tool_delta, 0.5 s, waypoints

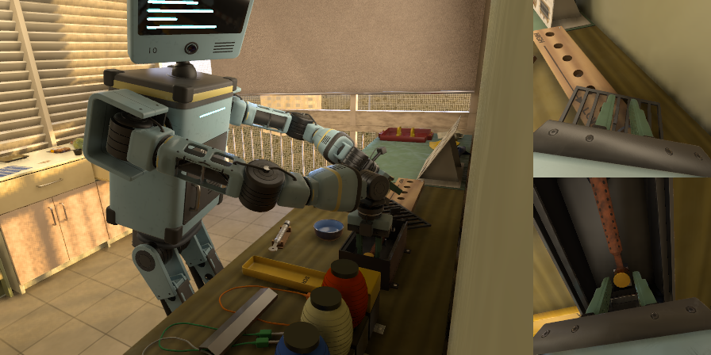R 256 539 873, 0 100 0, 87 0 -50, 38. L 439 474 1189, 76 63 16, 20 0 -98, 26. Base. Camera 609, -2 32 95, 100 6 0

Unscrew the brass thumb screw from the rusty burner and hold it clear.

R500500500500500623500 L500500500 B500500500
